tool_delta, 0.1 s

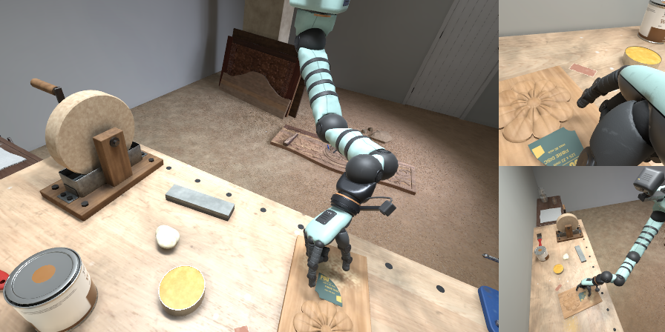R 226 495 294, 16 88 -45, -93 -1 -36, 56, tips 15 -2 124, 25 95 126, 5 44 73, -11 40 65, -27 37 59. Base. Camera 1439, 7 61 79, 99 -11 0

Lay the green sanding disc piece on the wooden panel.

R497495475497500485512t500491499i501510499m500500500r500500501l500500500
